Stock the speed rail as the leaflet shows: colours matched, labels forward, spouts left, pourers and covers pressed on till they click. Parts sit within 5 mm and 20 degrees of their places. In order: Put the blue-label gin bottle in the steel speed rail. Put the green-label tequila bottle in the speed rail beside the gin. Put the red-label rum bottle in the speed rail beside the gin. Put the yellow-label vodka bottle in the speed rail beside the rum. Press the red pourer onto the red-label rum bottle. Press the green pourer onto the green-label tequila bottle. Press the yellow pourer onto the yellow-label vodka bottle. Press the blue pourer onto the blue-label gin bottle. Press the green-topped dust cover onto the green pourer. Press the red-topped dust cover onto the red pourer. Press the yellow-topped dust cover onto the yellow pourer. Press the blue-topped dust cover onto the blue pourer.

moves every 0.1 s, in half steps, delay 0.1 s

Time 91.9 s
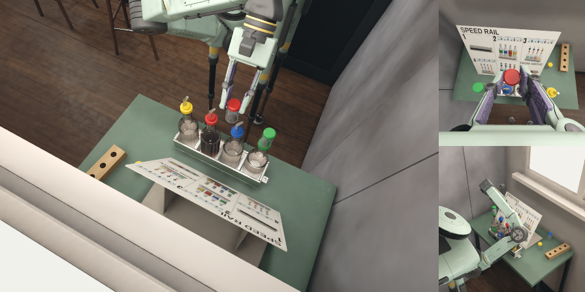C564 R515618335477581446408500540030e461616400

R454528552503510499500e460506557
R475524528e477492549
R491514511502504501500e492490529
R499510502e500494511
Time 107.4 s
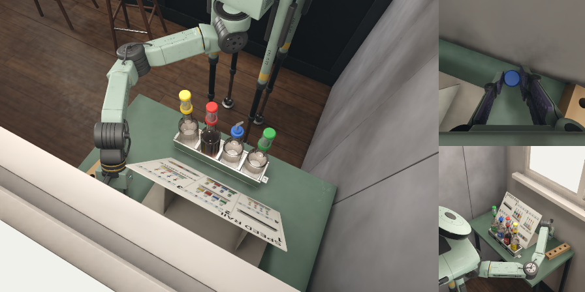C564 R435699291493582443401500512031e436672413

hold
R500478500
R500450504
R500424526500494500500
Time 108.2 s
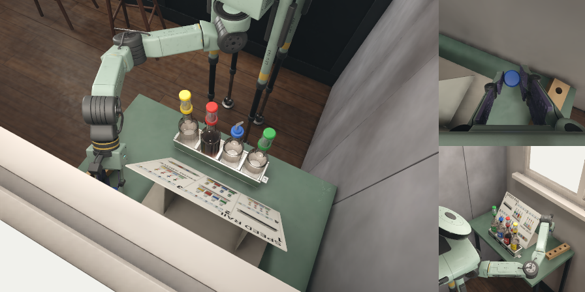C564 R436679301496582442400500506030e434662420

R527394570
R542394559501502498500
R555396550501508498500e508442508
R570404539503512499500e513438499
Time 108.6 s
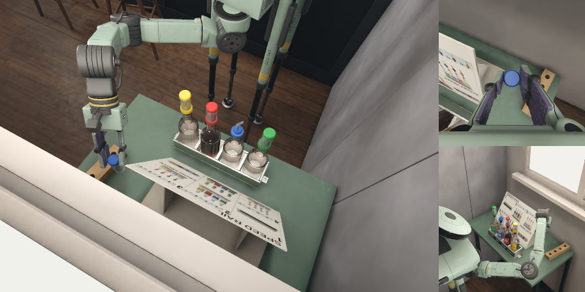C564 R442656316498581442400500503030e433651429

R584410534502512501500
R598416529500512500500
R605424525501512498500
R610436523501510498500
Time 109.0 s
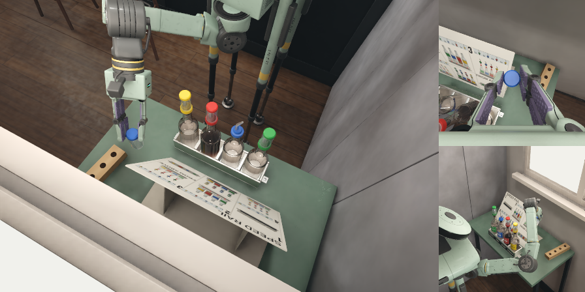C564 R459636324492582443401499512030e437637428

R613444520500508500500
R618448520
R622454520501502498500
R620466519501500498500e543454462
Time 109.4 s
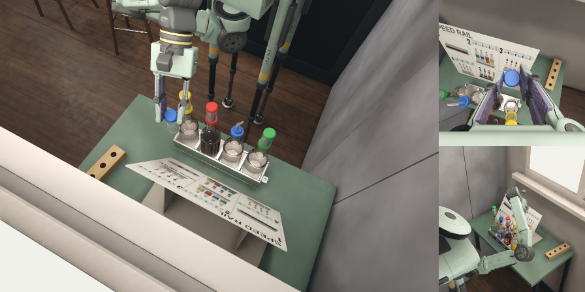C564 R487621329489582444402499519030e447618422

R622476520500496500500e540476441
R622490520500492500500e539484440
R608506518500492500500e535482459
R579522514501492498500e522490475
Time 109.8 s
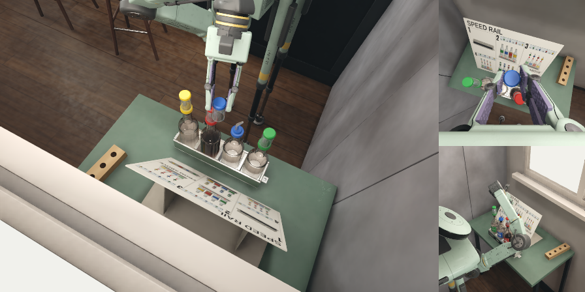C564 R514617334490582443401499516030e456613411

R553534509501492498500e506512470
R527530503e499526467
R509518499e498522475
Re498512488
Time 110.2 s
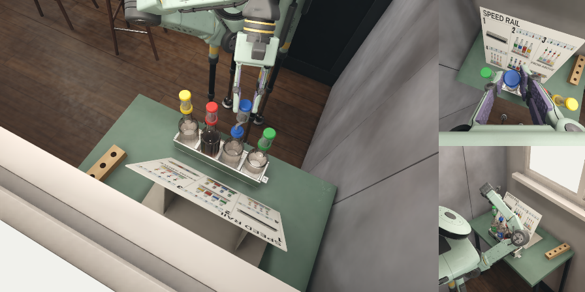C564 R524623335493582443401500512030e457615406

R499502502
hold
hold
hold
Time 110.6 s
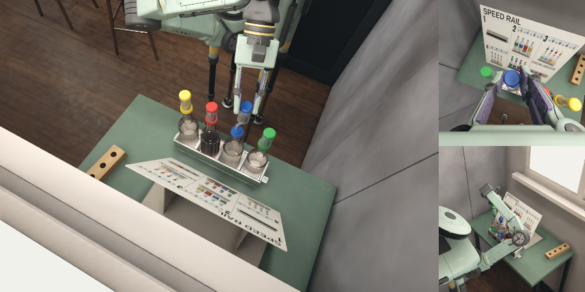C564 R524624336493582443401500512030e457617405

R498512499
R496526498
R496538500
R495542502
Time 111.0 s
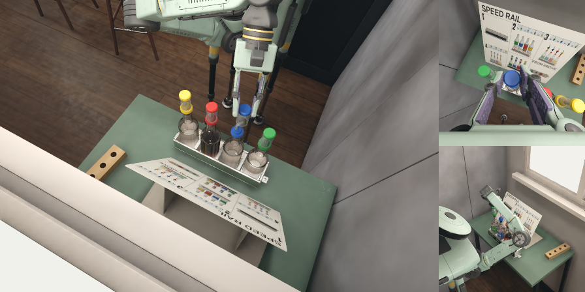C564 R524628335493582443401500512030e456618405

R495544502
R495544502
R497534501e488520497
R499522502
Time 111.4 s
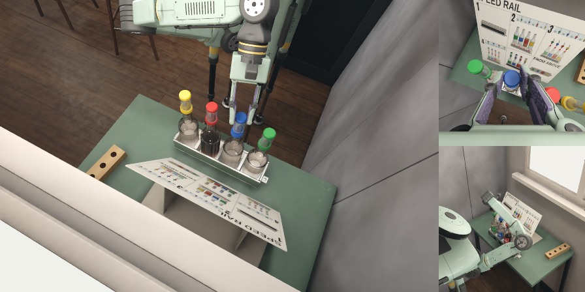C564 R523637336493582443401500512030e452623406

R500516500
R500516500
R500518500
R500524500
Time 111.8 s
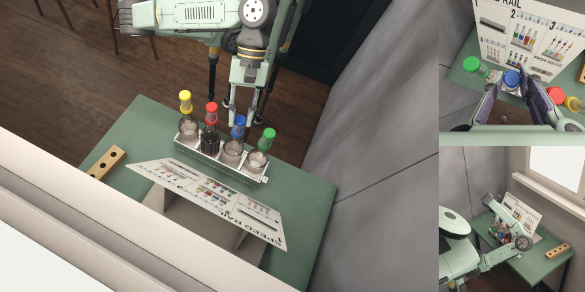C564 R523640336493581442401500512030e451625406

hold
hold
hold
R499512497
R499504497504500500512
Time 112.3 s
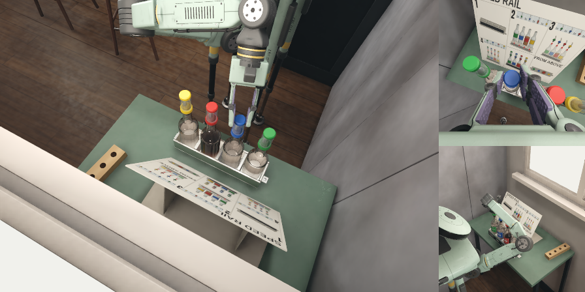C564 R523640336493581442401500512030e450625406

hold
R500500500
hold
R502496501500500500537
